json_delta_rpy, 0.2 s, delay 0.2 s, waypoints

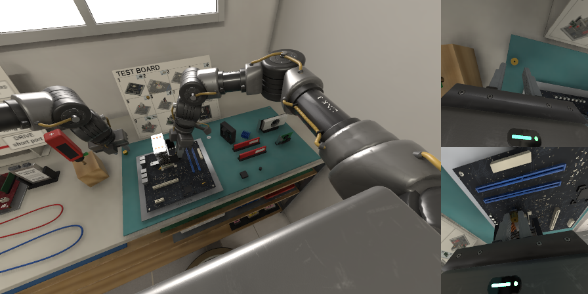R 545 -7 62, -1 34 -94, -100 -3 0, 16. L 645 212 57, 34 1 -94, 2 -100 0, 36. Base. Head -20 51. Camera 121 -27 571, 60 -22 -77, -35 -94 0

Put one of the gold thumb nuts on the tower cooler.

{"right": {"position": {"x": 0.2, "y": 0.0, "z": -0.2}, "grip": 0.22}, "left": {"position": {"x": 0.4, "y": 0.7, "z": -0.3}, "rotation": {"roll": 0.2, "pitch": 0.3, "yaw": -0.6}}, "head": {"pan": 0.1, "tilt": 0.0}}
